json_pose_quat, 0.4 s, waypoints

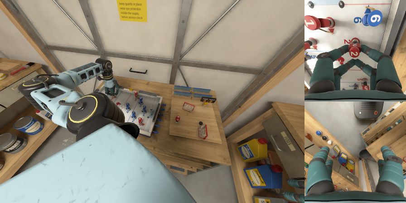R 357 -204 289, 0 0 -100, 0 100 0, 112, tips 19 -66 131, 19 66 131, -19 66 131, -19 -66 131. L 187 648 74, -2 -2 -100, 81 58 -3, 19, tips 19 16 130, 19 -18 130, -19 -5 127, -19 5 127. Base. Head 53 50. Camera 96 60 603, 38 52 -76, 80 -60 0
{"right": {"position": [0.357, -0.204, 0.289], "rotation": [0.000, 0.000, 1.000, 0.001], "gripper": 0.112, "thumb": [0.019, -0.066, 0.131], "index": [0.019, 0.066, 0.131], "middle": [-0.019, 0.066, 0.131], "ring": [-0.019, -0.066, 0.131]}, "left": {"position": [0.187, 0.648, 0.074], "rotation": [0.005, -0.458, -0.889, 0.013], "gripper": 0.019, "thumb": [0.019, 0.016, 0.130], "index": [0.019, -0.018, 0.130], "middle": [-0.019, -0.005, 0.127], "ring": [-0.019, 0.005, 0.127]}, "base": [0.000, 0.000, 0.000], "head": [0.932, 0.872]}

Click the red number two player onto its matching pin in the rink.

{"left": {"position": [0.186, 0.647, 0.055], "rotation": [0.004, -0.458, -0.889, 0.015], "gripper": 0.003, "thumb": [0.018, -0.014, 0.113], "index": [0.019, 0.026, 0.098], "middle": [-0.019, 0.026, 0.101], "ring": [-0.019, -0.026, 0.101]}, "head": [0.929, 0.872]}
